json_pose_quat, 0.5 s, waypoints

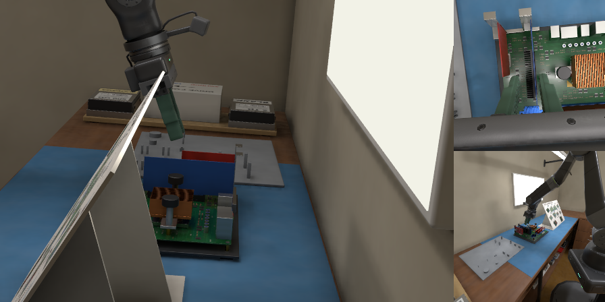R 484 -327 892, 30 -20 -93, -56 -83 -1, 25. Base. Camera -111 -1315 1171, 56 79 -26, 83 -56 7
{"arm": {"position": [0.484, -0.327, 0.892], "rotation": [0.051, 0.939, -0.290, 0.176], "gripper": 0.025}, "base": [0.000, 0.000, 0.000]}

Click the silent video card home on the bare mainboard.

{"arm": {"position": [0.433, -0.296, 0.966], "rotation": [0.054, 0.928, -0.289, 0.228]}}
